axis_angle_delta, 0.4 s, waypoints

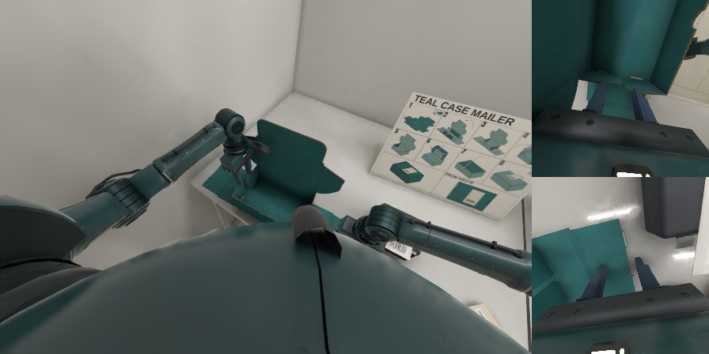R 333 -193 776, 11 4 -99, -37 -93 -8, 50. L 473 156 842, -7 -11 -99, -93 37 3, 42. Base. Head 11 54. Camera 100 13 1377, 58 11 -81, 18 -98 0

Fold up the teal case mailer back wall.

right position: 0.0 1.0 -0.2; rotation: 0.51 0.86 0.00 0.7; gripper: 5.0
left position: 0.0 0.0 -0.6; rotation: 0.55 0.84 0.02 0.9; gripper: 4.2
base: 0.0 0.0 0.0
head: 0.0 -0.2
